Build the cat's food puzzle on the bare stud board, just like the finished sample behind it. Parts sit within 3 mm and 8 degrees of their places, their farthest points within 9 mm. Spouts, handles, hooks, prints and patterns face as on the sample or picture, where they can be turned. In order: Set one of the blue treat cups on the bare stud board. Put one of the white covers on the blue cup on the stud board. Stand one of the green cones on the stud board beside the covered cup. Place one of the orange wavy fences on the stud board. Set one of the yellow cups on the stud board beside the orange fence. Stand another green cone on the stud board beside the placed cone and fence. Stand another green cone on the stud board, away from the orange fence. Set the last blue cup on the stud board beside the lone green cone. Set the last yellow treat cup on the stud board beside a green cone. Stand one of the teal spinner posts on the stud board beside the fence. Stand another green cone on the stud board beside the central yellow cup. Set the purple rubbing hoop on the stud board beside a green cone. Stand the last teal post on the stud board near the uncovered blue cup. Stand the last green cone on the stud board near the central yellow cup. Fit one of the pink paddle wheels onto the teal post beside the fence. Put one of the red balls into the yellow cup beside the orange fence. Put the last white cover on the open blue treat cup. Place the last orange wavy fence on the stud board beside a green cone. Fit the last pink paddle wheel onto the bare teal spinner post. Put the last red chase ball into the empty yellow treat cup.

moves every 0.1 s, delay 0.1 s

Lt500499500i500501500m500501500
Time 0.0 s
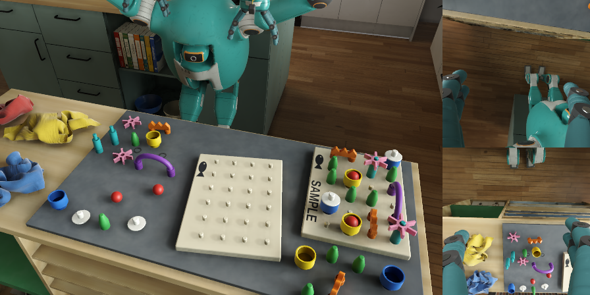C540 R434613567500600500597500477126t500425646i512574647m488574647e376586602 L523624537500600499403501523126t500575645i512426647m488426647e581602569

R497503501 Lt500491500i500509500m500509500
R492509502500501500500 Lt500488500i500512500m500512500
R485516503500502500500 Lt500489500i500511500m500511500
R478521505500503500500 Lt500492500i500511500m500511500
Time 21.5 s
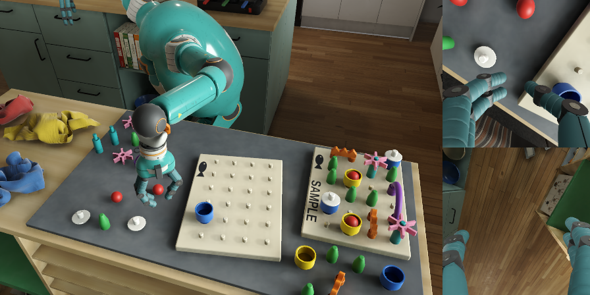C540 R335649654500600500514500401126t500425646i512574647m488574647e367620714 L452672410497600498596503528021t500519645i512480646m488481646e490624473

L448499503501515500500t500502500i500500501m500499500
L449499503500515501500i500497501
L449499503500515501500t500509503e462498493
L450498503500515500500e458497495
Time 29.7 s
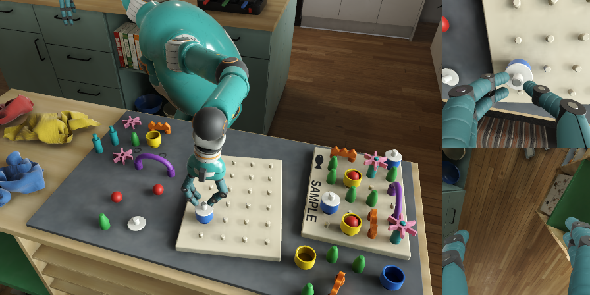C540 R335649654500600500514500401126t500425646i512574647m488574647e367620714 L482670407490599499596510475019t500519645i512482647m488483646e504627479

L463487500501503499500
L453495499500504499500
L447501499500504498500
L445503499500504498500
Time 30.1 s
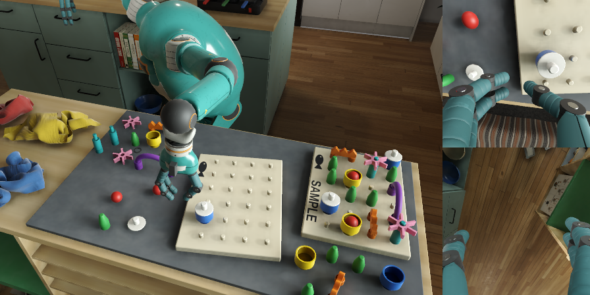C540 R335649654500600500514500401126t500425646i512574647m488574647e367620714 L464667407492600500595508471019t500519645i512482647m488483646e495625475

L445504498500504498500
L445504498500504499500t500505500i500495500m500495500
L445504499500504499500t500507500i500493500m500493500
L446504499500504499500
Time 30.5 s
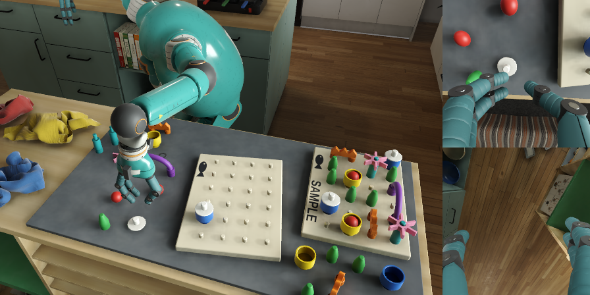C540 R335649654500600500514500401126t500425646i512574647m488574647e367620714 L440669407494600501593506465026t500522645i512479647m488479646e479624470

L449506499500504499500
L455509499500504499500e459500498
L466513499e470502500
L478516499499501499500
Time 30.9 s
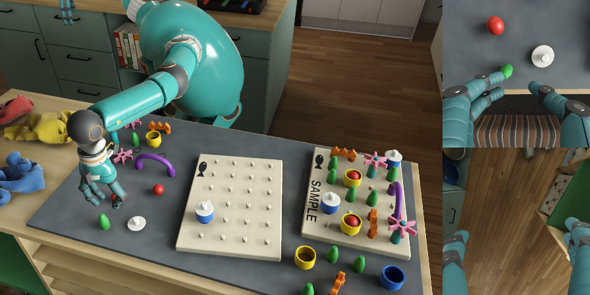C540 R334649654500600500514500401126t500425646i512574647m488574647e367620714 L420673407496600502592504460033t500525645i512476647m488476647e462625469

L490516500
L496511500500501500500
L499505500
hold
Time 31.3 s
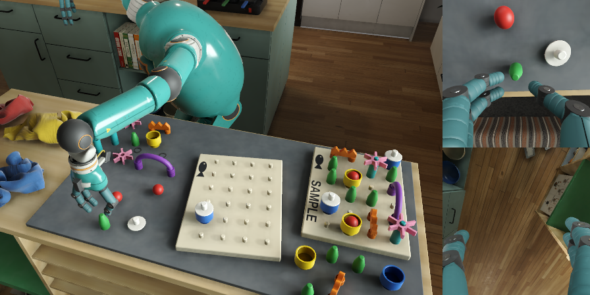C540 R335649654500600500514500401126t500425646i512574647m488574647e367620714 L418678407497600502591503459033t500525645i512476647m488476647e460627468

hold
hold
L501506501
L501513502499500500500
L501519502
